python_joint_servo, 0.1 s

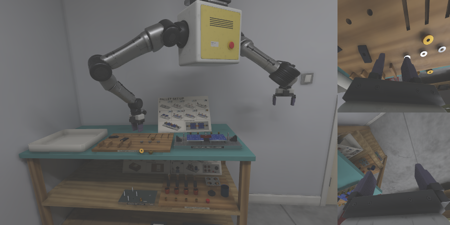R joints -54 0 72 113 51 -90 -12, -119 -560 1037, 1 0 -100, -76 -65 -1, 94. L joints 34 64 -90 108 46 -53 -4, 295 356 915, 0 -1 -100, -88 -47 0, 42. Torso joints 760. Base. Camera -714 638 1228, 87 -45 -20, -47 -88 -4
right.servo_j([-0.940, -0.001, 1.259, 1.975, 0.884, -1.575, -0.201])
right.gripper.move(0.094)
left.servo_j([0.599, 1.120, -1.563, 1.876, 0.795, -0.928, -0.062])
left.gripper.move(0.042)
torso.move(0.760)
base.move(0.000, 0.000, 0.000)

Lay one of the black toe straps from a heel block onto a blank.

left.servo_j([0.631, 1.136, -1.520, 1.718, 0.967, -0.868, -0.131])
